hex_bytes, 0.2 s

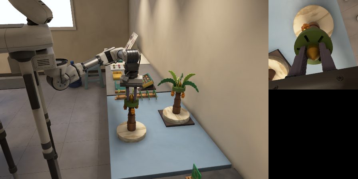R -13 447 872, 0 100 -1, -100 0 7, 25. Base. Camera 674, 0 41 91, 100 0 0

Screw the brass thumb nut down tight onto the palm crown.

80B7FE801801804D16FFE800800800
